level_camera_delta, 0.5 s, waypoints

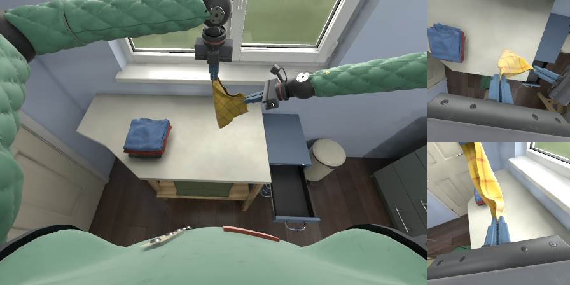R 133 530 533, -82 52 21, 24 -2 97, 2. L 0 417 534, 0 100 3, 100 1 -10, 2. Base. Head 0 57. Camera 1637, 0 85 53, 100 0 0

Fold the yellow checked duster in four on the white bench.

R508494483495492479501 L490517480499543501498 E501500
